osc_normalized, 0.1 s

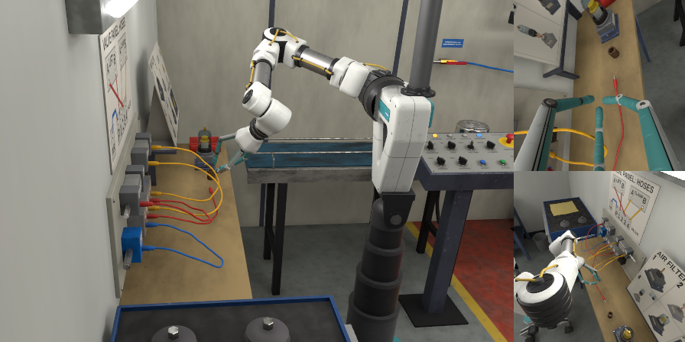R 519 -191 1009, 58 -36 -73, -62 39 -68, 17, tips 0 -18 200, 11 7 199, -12 6 200. Base. Camera 427 1265 1656, -2 -91 -41, -100 0 4

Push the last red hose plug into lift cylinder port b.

[0.033, -0.031, -0.102, -0.002, -0.015, -0.083, 0.81, 0.000, 0.000, 0.000, 0.000, 0.000, 0.000, 0.000, 0.000, 0.000, 0.000, 0.000, 0.000]
